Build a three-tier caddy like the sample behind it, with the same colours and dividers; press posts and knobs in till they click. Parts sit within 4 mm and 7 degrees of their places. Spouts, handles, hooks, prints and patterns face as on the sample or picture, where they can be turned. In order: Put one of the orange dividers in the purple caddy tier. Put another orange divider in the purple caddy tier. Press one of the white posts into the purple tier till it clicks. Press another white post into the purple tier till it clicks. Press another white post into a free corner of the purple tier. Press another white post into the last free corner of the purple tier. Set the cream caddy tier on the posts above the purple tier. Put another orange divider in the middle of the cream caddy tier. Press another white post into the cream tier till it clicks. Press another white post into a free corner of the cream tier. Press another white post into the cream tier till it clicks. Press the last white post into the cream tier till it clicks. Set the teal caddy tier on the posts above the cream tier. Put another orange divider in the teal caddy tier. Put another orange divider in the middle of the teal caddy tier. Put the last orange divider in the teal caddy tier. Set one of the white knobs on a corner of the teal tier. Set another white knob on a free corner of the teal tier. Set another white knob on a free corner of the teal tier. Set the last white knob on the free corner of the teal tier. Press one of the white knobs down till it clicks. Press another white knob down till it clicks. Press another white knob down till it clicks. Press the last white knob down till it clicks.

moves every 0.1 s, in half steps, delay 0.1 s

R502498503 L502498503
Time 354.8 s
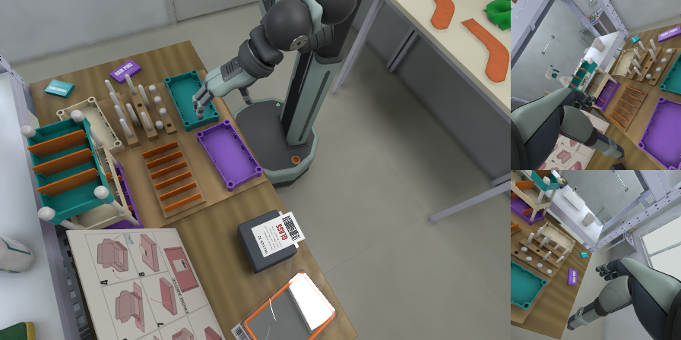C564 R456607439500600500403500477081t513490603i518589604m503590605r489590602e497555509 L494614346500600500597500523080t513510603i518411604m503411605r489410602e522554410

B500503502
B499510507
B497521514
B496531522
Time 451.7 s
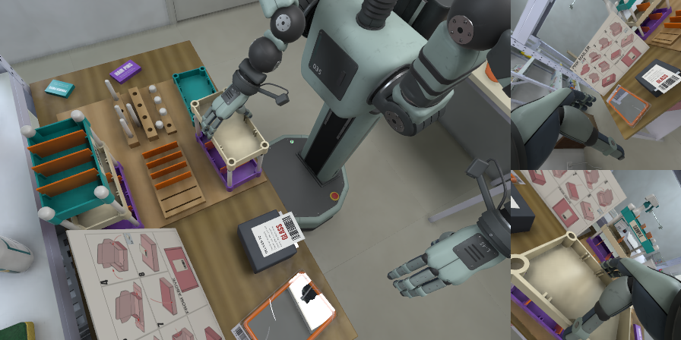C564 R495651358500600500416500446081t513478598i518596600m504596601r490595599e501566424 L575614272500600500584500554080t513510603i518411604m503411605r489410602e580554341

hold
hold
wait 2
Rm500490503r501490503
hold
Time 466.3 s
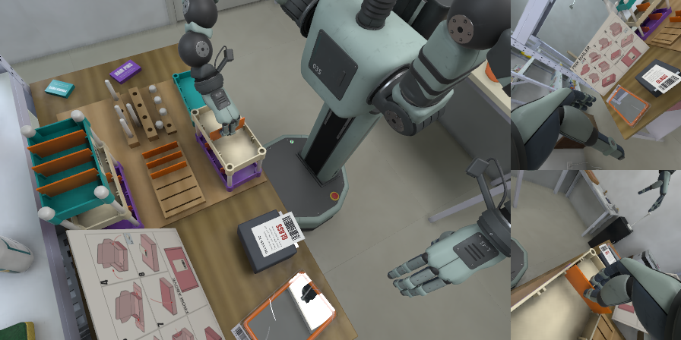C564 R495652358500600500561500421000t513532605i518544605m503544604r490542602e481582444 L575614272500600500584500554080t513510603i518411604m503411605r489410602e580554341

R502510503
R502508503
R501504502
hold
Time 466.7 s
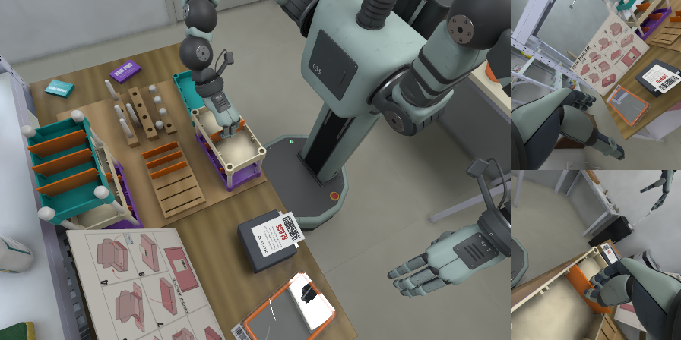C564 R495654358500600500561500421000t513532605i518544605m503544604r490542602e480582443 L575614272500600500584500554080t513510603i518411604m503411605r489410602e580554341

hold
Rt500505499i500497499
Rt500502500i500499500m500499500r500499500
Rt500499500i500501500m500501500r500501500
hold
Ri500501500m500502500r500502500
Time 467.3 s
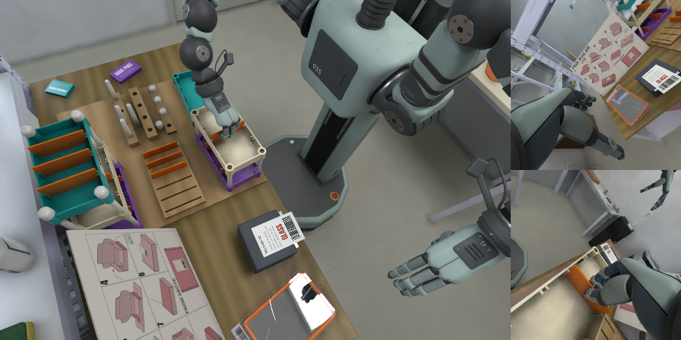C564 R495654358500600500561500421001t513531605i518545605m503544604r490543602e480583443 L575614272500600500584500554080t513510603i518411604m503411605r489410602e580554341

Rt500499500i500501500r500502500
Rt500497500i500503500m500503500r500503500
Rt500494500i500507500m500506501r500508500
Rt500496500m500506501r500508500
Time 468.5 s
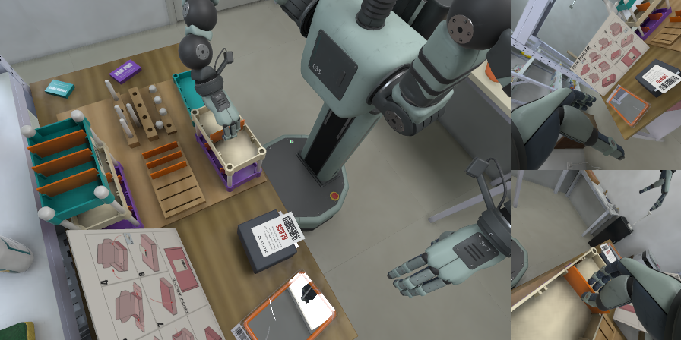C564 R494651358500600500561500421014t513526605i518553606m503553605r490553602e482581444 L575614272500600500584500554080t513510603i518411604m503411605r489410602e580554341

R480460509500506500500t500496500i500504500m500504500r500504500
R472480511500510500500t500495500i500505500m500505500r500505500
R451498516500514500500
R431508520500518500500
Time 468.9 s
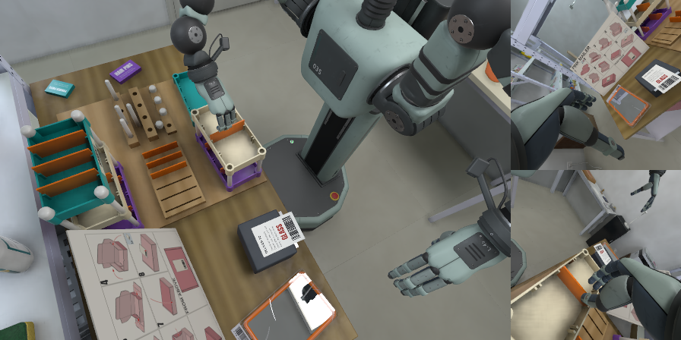C564 R489644360500600500557500418022t513522605i518557606m503556605r490557602e483579448 L575614272500600500584500554080t513510603i518411604m503411605r489410602e580554341

R412514527500524500500
R400516531500526500500
R394516532500528500500
R394518532500528500500
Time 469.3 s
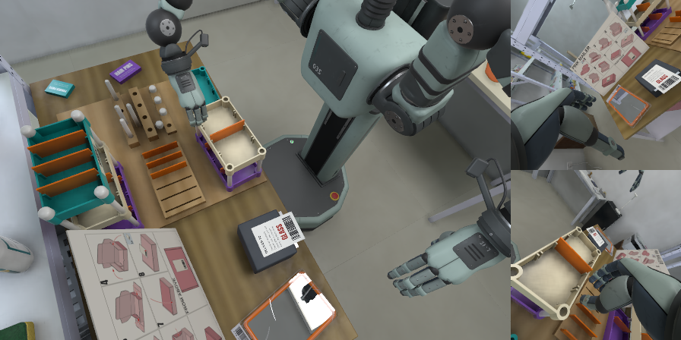C564 R470647365500600500542500409024t513521605i518558606m503558605r490558602e480582452 L575614272500600500584500554080t513510603i518411604m503411605r489410602e580554341

R394518532501528502500
R394516532501528502500e484528500
R394516532500528500500
R394516532500528500500
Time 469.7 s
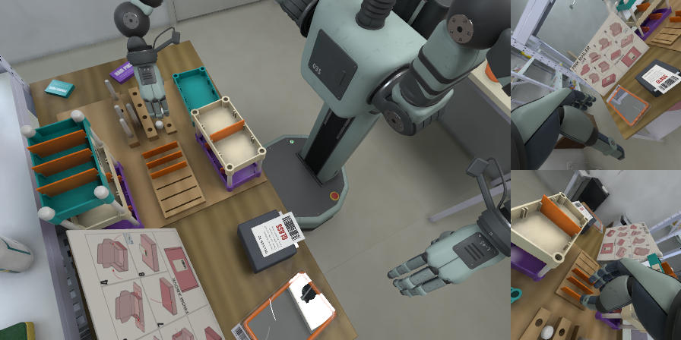C564 R444651372501600500520500402024t513521605i518558606m503558605r490558602e477588452 L575614272500600500584500554080t513510603i518411604m503411605r489410602e580554341

R396516531499528503500
R401514528499526503500
R418512525501522502500
R437510519501518502500
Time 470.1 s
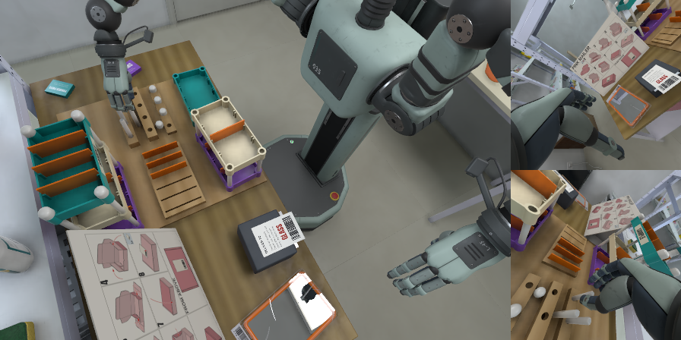C564 R425654377500600500503500400024t513521605i518558606m503558605r490558602e474593448 L575614272500600500584500554080t513510603i518411604m503411605r489410602e580554341

R459512514501512502500
R475516509500508500500
R489522504
R497524502
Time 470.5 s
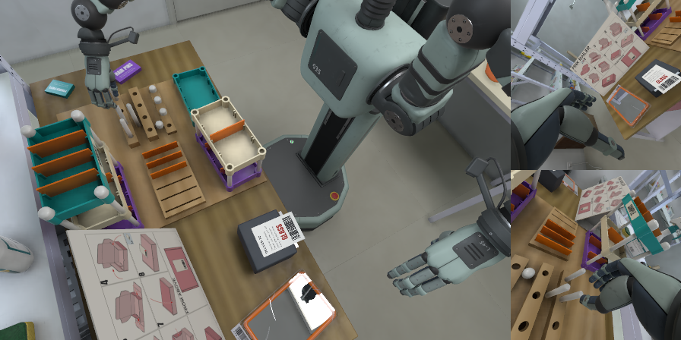C564 R417657380501600500495500400024t513521605i518558606m503558605r490558602e473597445 L575614272500600500584500554080t513510603i518411604m503411605r489410602e580554341

R500518500
R503506501
hold
hold
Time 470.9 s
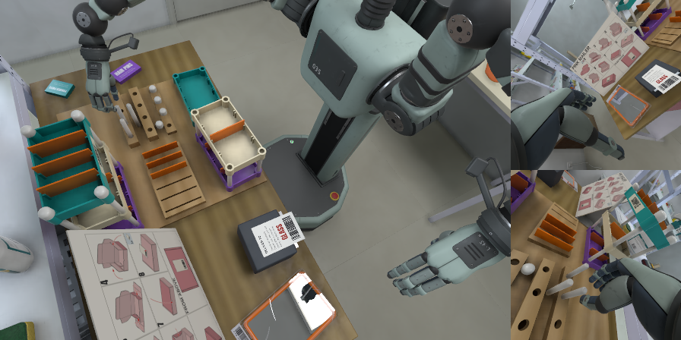C564 R416661380501600500495500400024t513521605i518558606m503558605r490558602e472598445 L575614272500600500584500554080t513510603i518411604m503411605r489410602e580554341

hold
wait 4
R504498500
hold
hold
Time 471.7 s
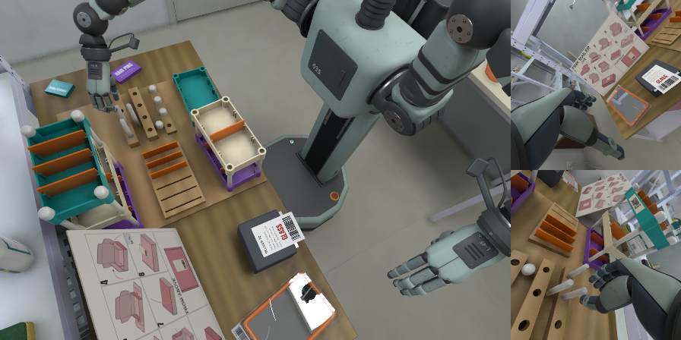C564 R417660380500600500495500400024t513521605i518558606m503558605r490558602e473598445 L575614272500600500584500554080t513510603i518411604m503411605r489410602e580554341

hold
R500510500
R500524500
R500544500
R500558500t500503500i500497500m500498500r500499500
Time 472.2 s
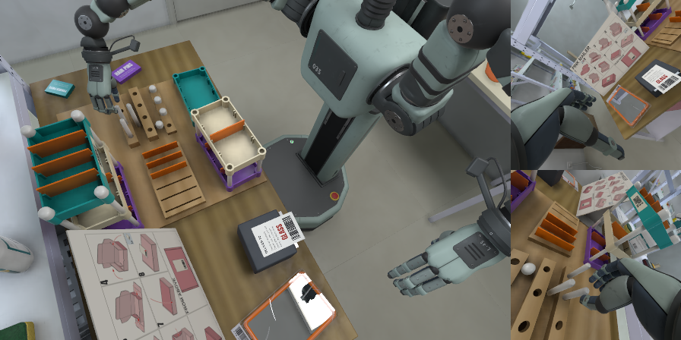C564 R416664379501600500495500400024t513521605i518558606m503558605r490558602e472601445 L575614272500600500584500554080t513510603i518411604m503411605r489410602e580554341

R503568501t500507500i500494500m500494500r500496500
R504566503
R504552503t500506500i500494500m500494500r500496500
R501532502t500506500i500494500m500494500r500496500
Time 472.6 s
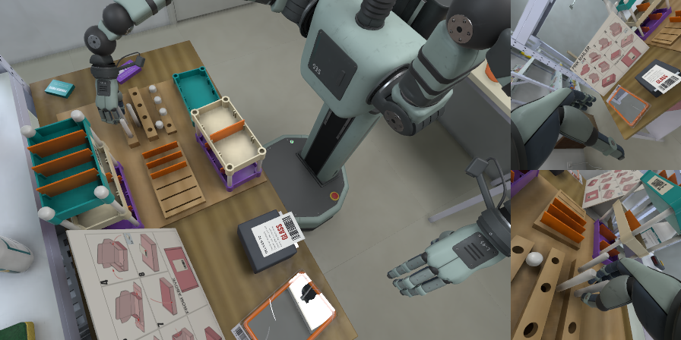C564 R416678379501600500495500400013t513527605i518553606m503552606r490555602e470608444 L575614272500600500584500554080t513510603i518411604m503411605r489410602e580554341

R503514501t500505500i500494500m500494500r500496500
R503504501t500500499i500495500m500494500r500496500
Rt500500499i500499499m500494499r500496500
R503498501t501507498i499496498m500499499r500494500
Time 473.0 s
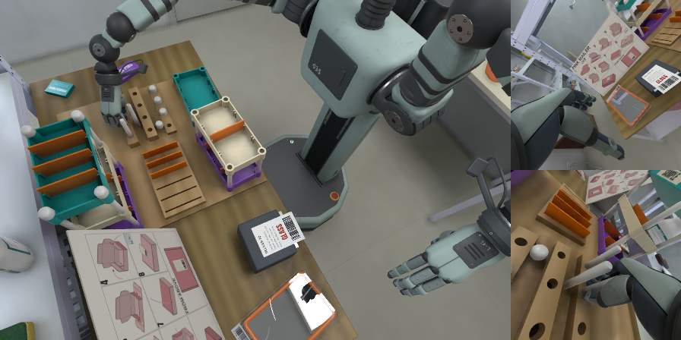C564 R416681379500600500495500400007t512528605i518548606m503546606r490550602e470609444 L575614272500600500584500554080t513510603i518411604m503411605r489410602e580554341

R503486501t501513497i499494498m501500499r500492500
R501470502t501515496i499493498
R503444501t501511497m500499499
R503418498r500498500
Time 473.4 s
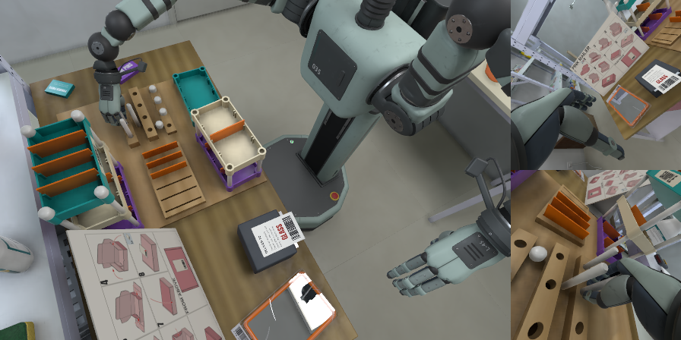C564 R416677379501600500495500400005t512530605i518549606m504546605r490542602e470606445 L575614272500600500584500554080t513510603i518411604m503411605r489410602e580554341

R510400497t502510497m500497498
R519394494
R532394491e520446507
R543398487e522448511
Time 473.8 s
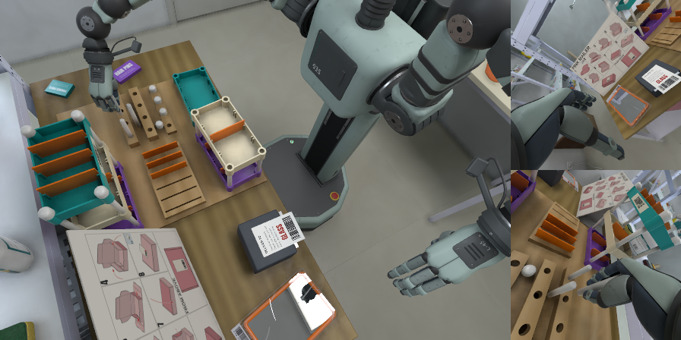C564 R419657378500600500495500400005t512530605i518549606m503546605r490541602e474594446 L575614272500600500584500554080t513510603i518411604m503411605r489410602e580554341

R558408481
R571418476500496500500
R585434471500486500500m500499500
R594450468501478497500t502511497i500492497
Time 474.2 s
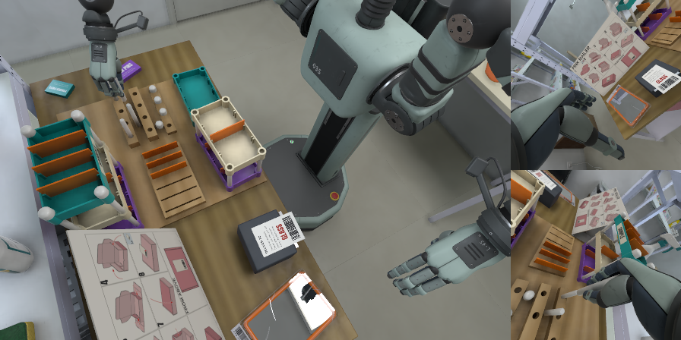C564 R432638374500600500497500400005t512530605i518549606m503546605r490541602e480583450 L575614272500600500584500554080t513510603i518411604m503411605r489410602e580553341

R600464467501476497500i500491497
R602476466501478497500m500498499
R604486465499482498500t502512496
R606494464499484498500
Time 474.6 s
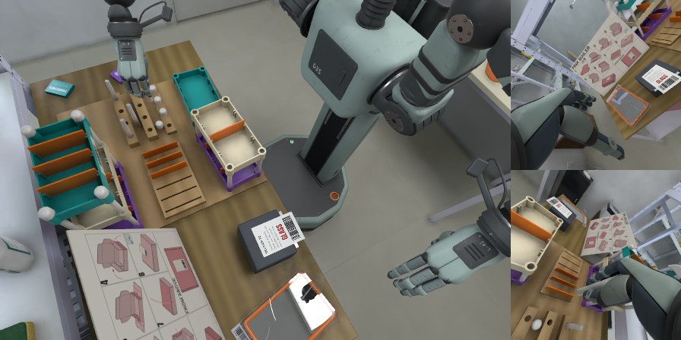C564 R455631365501600501515501401004t512530605i519549606m503546605r490541602e484578451 L575614272500600500584500554080t513510603i518411604m503411605r489410602e580553341

R607496465499484498500e505494493
R607498465501484497500t503512496i498490496e503496485
R604498465501484497500e504494479
R606498464499484498500e508492473
